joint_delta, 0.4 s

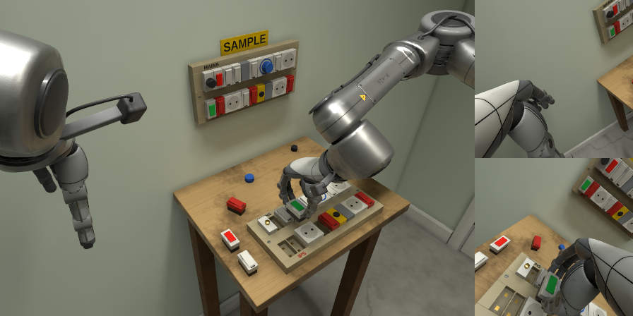R joints 92 42 -81 124 -123 88 -75, 489 -24 97, 0 0 -100, 100 -1 0, 40, tips 14 22 134, 26 78 135, 7 79 135, -11 46 60. L joints 46 90 -9 114 -94 90 -143, 502 365 315, 0 0 -100, -100 0 0, 104, tips 9 10 133, 25 -112 135, 6 -113 135, -11 -113 131. Torso joints 631. Base. Camera 140 355 605, 67 -43 -60, -56 -83 -2

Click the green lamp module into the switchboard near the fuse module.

R506394499485494553570485t502532490i498483496m499484495r500499501 L503499499501499501502500 B500500500
